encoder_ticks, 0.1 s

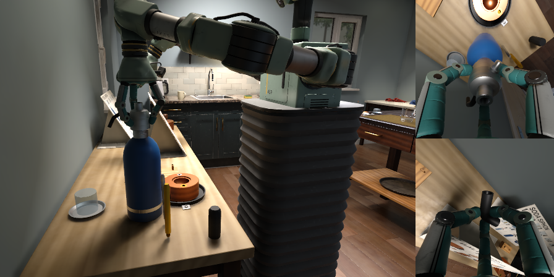R joints 116 48 -105 102 -128 87 -76, 618 -289 328, 57 -7 -82, 21 -95 22, 15, tips 0 -15 145, 14 9 146, -13 7 146. L joints 95 28 -78 71 -139 133 158, 596 199 271, 0 -1 -100, -96 28 0, 43, tips 0 30 146, 25 -16 146, -25 -15 146. Torso joints 434. Base. Camera 587 851 391, -24 -93 -26, -97 25 1
3373,2598,850,3204,588,3041,1182,15,0,-15,145,14,9,146,-13,7,146,3131,2368,1166,2855,463,3563,3846,43,0,30,146,25,-16,146,-25,-15,146,434,0,0,2048

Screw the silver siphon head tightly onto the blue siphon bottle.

3373,2599,850,3205,588,3042,1182,0,2,-5,140,-6,-2,133,3,2,138,3123,2371,1169,2862,461,3558,3853,28,1,6,136,-8,2,126,6,2,128,434,0,0,2048
